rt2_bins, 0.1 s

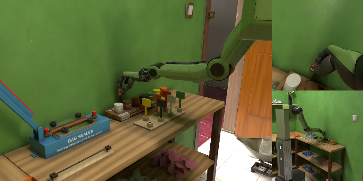R 690 -192 919, 47 8 -88, 87 -19 45, 4, tips 15 38 124, 24 58 125, 7 56 126, -10 43 56. Base. Camera -20 845 1320, 49 -81 -30, -85 -52 1

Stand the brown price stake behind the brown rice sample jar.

0 129 126 127 130 124 127 255 128 128 128 128 128 128 128 128 128 128 128 128 128 128 128
